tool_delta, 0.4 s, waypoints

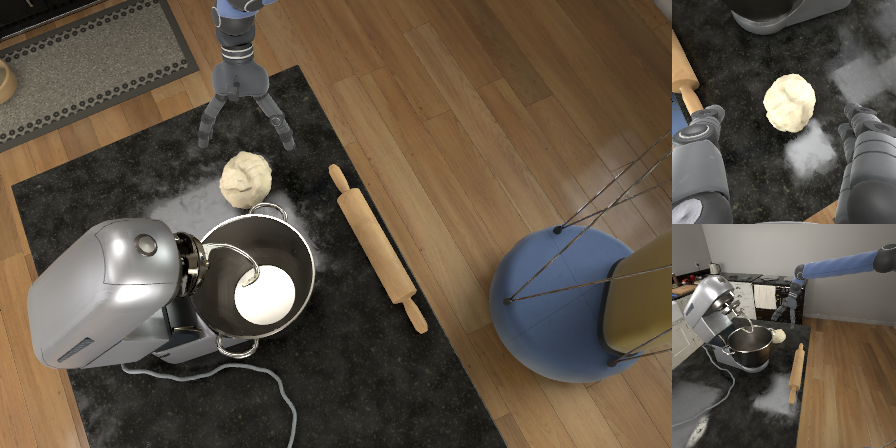R -227 1056 582, -5 87 -50, -99 1 10, 152, tips 0 -92 177, 15 90 178, -15 90 178. Camera 1186, -3 94 34, 100 4 0

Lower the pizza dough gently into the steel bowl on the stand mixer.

R499502509500500500484t500512500i500487500m500487500
